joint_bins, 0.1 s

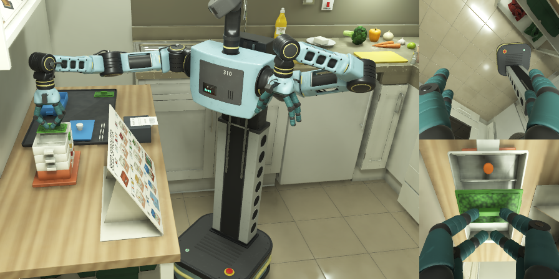R joints 84 44 -59 51 -106 102 51, 602 -399 199, 10 10 -99, -69 73 0, 27, tips 19 -21 131, 19 22 131, -19 9 127, -19 -9 127. L joints 34 109 8 132 -47 108 -50, 260 310 325, 0 0 -100, -8 -100 0, 112, tips 19 66 131, 19 -66 131, -19 -66 131, -19 66 131. Torso joints 702. Base. Camera 1446 801 927, -74 -46 -49, -55 83 4

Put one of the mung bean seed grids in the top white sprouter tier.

124 129 128 130 129 125 129 27 128 128 128 128 128 128 128 128 128 128 128 128 128 128 128 128 128 128 128 255 128 128 128 128 128 128 128 128 128 128 128 128 128 128 128 128
